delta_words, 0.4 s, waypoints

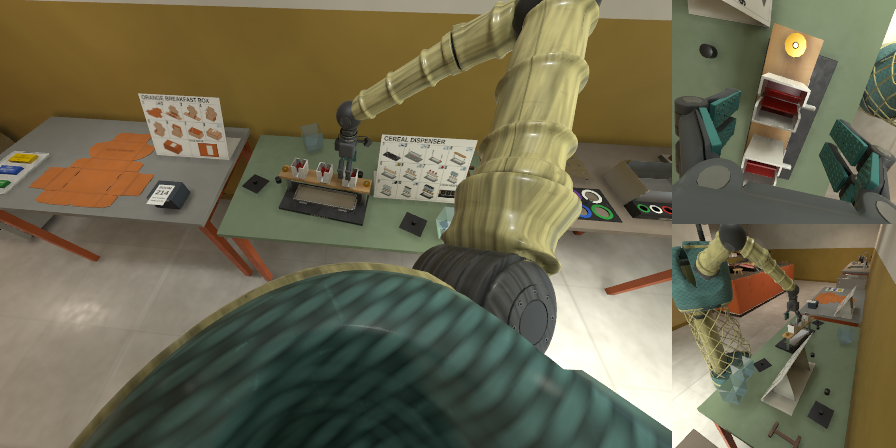R 47 655 694, 1 100 1, -24 1 -97, 100. Base. Head -34 57. Camera 1637, 0 84 54, 100 0 0

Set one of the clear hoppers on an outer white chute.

R right 2 away 1 tipaway 0 B500500436 E501500
